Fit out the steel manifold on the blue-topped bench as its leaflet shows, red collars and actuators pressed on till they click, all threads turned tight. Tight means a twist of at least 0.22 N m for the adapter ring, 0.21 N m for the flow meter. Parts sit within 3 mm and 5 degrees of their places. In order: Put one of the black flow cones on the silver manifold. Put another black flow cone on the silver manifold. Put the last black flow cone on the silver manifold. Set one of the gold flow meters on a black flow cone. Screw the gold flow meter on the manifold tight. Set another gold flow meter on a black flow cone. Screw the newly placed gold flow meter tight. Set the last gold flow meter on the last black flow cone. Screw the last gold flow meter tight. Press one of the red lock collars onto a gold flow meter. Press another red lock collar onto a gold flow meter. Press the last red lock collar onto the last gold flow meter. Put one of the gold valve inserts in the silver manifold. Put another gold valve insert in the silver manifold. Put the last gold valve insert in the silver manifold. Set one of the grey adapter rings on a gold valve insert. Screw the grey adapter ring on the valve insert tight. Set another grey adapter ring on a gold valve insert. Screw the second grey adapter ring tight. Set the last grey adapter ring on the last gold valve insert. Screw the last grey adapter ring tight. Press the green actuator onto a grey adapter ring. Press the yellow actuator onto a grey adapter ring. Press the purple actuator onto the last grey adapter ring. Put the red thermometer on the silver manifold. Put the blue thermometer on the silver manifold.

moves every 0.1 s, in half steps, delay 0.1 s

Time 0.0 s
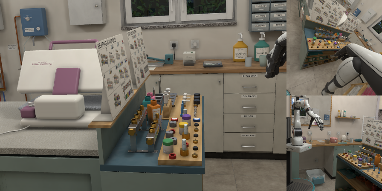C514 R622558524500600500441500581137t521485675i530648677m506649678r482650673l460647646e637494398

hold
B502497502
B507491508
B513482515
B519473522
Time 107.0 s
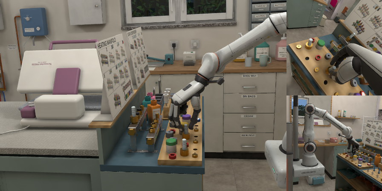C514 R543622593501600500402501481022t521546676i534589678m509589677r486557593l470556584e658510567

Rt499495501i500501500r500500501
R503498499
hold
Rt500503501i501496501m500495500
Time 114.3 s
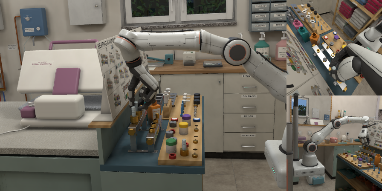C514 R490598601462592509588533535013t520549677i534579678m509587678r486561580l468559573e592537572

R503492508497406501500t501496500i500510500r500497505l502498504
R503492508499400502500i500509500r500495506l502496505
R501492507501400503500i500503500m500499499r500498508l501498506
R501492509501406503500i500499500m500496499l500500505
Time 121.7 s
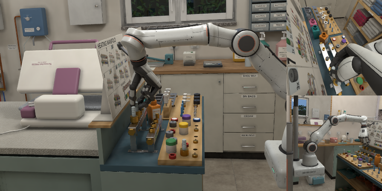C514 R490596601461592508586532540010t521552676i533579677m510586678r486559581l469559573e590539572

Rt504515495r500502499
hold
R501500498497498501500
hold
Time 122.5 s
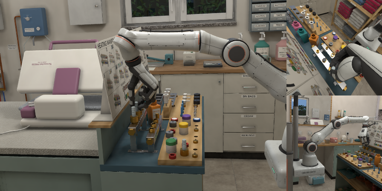C514 R490596601463592513590533527011t521551676i534580677m510586678r486561580l469559572e587542572

R501500498497490501500t500498500i500502500m500502500
R504500502497460501500t500498500i500502500m500503500
R504498506499426502500t500497500i500503500m500503500
R505494509499406502500m500501500
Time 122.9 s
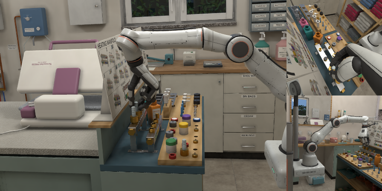C514 R490597601461592504583533545016t521549676i534583678m510589678r486561580l469559572e591538572

R502494510500400500500m500499500
R501496509500400500500t500498500i500502500r500499501l500499501
R499496508499402502500i500503500r500499502l501497504
R499496508499412502500r500497509l501496505
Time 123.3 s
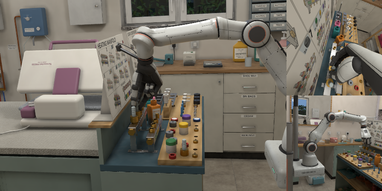C514 R490597601472592473523534591020t521546676i534586677m509589678r486560581l469558574e609524574

R499496508501420503500r500500506l501498507
R498496506501426503500r500499504
R498496504499430502500i500501501r500500503l501499504
R497496503499436502500l501500502
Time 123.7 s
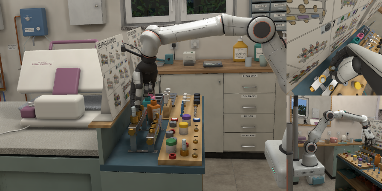C514 R491597601492592461470535589021t521546676i534587678m509589678r486558588l469555581e612522577

R496496505500442504500t501499500r500500503l501500503
R498496504500464504500r500500503
Rr500500503l500500502
Rr500499502
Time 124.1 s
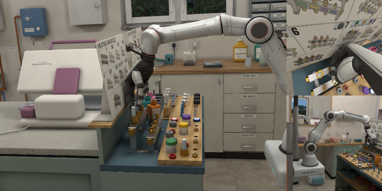C514 R490597602502592460447535577022t521545676i534588678m509589678r486558592l470555584e612522579

Rr500499502l500500501
Rt500502501i500496500m499497500
Rt500504501i500494500m499494500
Rt500505500i500493500
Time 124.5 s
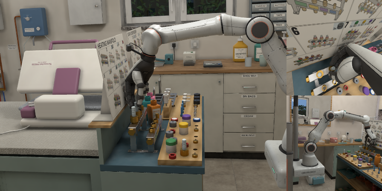C514 R490597602501592460447535577018t522546677i534585679m509586678r486557594l470555585e612522579

R502498501500502500500i500498499m500498499
R503498499500506500500t500506498i499498499m500497498r500500499l500500499
R505498498500528500500t500507498i499498499m500497498r500500496l501501496
R507498499500550500500t500507498m500496498
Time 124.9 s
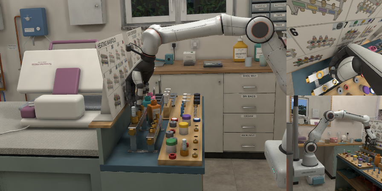C514 R490597602497592460455535582012t521550676i533581678m509585678r486557592l470555583e613522578

R508498497500560500500t501508498i500496499m500494498r500500496l501501496
R509498495501566498500t502509498r500500496l501501496
R507498494501572498500t503510497m500492497r500500496
R507500494499578497500t503511497i499496499r500501496l500501497
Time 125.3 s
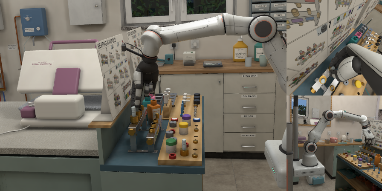C514 R491597602477592467500534594011t520551676i534580678m509586678r486557587l470557578e613521575

R506500492499584497500m499491496r499501496l500501497
R504500491499592497500t504512496i499495498m499490496l500501497
R502500490499596497500t504513496r499501497
R500500489498600499500t504514496i499495498l500501498
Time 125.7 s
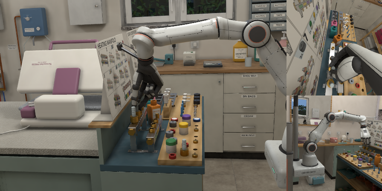C514 R491597601462592490560533573010t520551676i534579677m509586678r486558583l470558575e602528572

R500500489498594499500r500502498l500501498
R498500490497584501500
R499500493496548500500t504513496r500502498
R499500497496516500500l500500499
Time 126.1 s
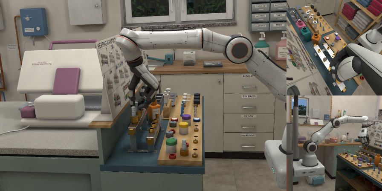C514 R490596601463592513590533528010t521552676i534580677m509586678r486560581l469559573e588541572

Rt503512496
hold
Rt502509497i499496499m499492497
R501500498499498502500t501503499i500499499m500497499
Rt500499500i500501500m500501500
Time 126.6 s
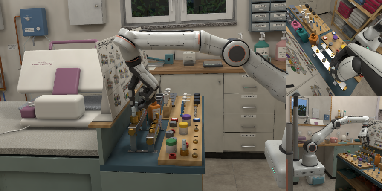C514 R490597601463592512590533527010t521551676i534579677m509585678r486560580l468559572e588541573

R501500498499496502500t500499500i500502500m500502500
R500500500497490501500t500498500i500502500m500503500
R503498503498462499500t500498500i500502500m500503500
R504498506500430500500t500496500i500503500m500504500
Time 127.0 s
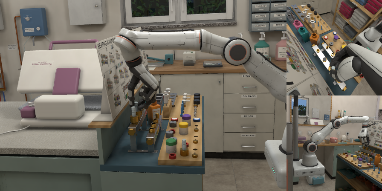C514 R490597601462592511589533531014t521550676i534582678m509587678r486560580l468559572e589540572

R505494509499408502500i500503500m500501500
R504494510499400502500
R502494512499400502500i500502500r500499502l500499502
R499496508499406502500t500499500i500502500m500499500r500499505l501498505
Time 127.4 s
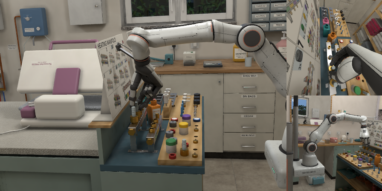C514 R490597601465592481546534582020t521546676i534585677m509590678r486560580l468559572e606525573

R499496508501412503500r500498505l502496506
R499496508501420503500r500498509l501498507
R498494506501428503500i500501501
R498496506501434503500r500499506l500500505
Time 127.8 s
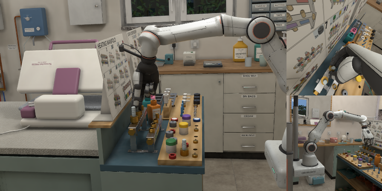C514 R490597601482592465493535593022t521545676i534587677m509589678r486558586l470555579e612522576

R496496505501436503500
R497496503499442502500r500500503
R499496502499466502500l501500502
Rl501500501
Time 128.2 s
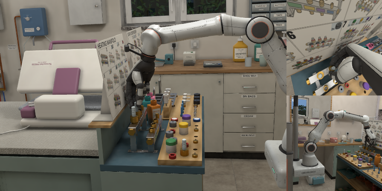C514 R490597602500592460451535580022t521545676i534588678m509589678r486557593l469555583e612522579

hold
hold
Rt500502501i499496500m500496500
R502498501500502500500t500504501i499494500m500494500
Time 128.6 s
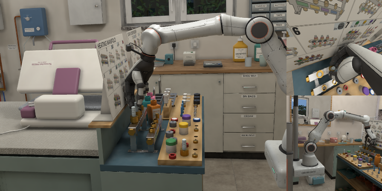C514 R490597602502592460446535577022t521545676i534588678m509589678r486557594l470555585e612522579

Rt500504500i500493499
R504498502500506500500i500498499m500498499
R505500498500528500500t501505498i500498499m500497498r500500499l500500499
R508498497500550500500t501511497i499497499m499494497r500500496l500500496
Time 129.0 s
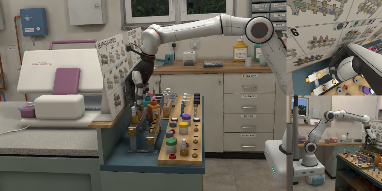C514 R490597602499592460451535580014t521549677i534582678m509585678r486557594l470555584e612522579

R508498497500562500500t502517495i499493498m499491497l501500496
R506498496500566500500t503522492i498490496m499487494r500500496l501501496
R507500494501572498500i498492497r500500496l501501496
R508500492501576498500t504521493r500500496
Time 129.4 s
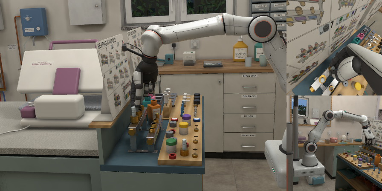C514 R491597602480592465493534594009t520552676i533579677m509585678r486557589l470556580e612522575

R506498492499584497500t504520493m499487495r500501496l501501497
R504500491498592499500i499493498r500501496l500501497
R502500490498598499500r499501496l500501497
R501500487496598498500t504519494r499501496l500501497
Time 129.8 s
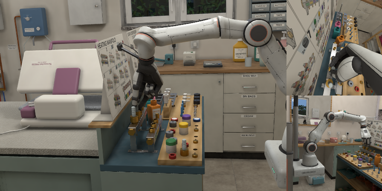C514 R491597601463592486552533578009t520552676i533579677m508585678r486558584l470557576e602528572

R500500489496594498500t504518494i499494498
R498500490497584501500t504517495m500488495r500502498l500501498
R499500493497550501500t503516495i499495498r500502498l500501499
Rt503515495m500489495
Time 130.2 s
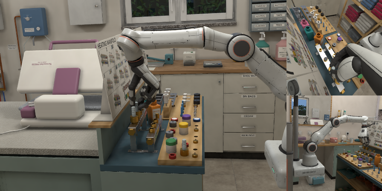C514 R490597601462592513590533530009t521552676i534579677m509585679r486559581l469559573e588541572

Rt503514495r499502499
R500500500497500503500t503513496i499496499
Rm499490496
R499500497t503514496
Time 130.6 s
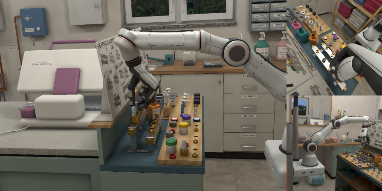C514 R490597601463592513590533527010t521551676i534579677m509585678r485561580l469559572e588541573

Rt502511497i499497499m499492497
R499500497499498502500t501504499i500499499m500497499
R500500500499490502500t500499500i500501500m500501500
R501500503498462499500t500499500i500501500
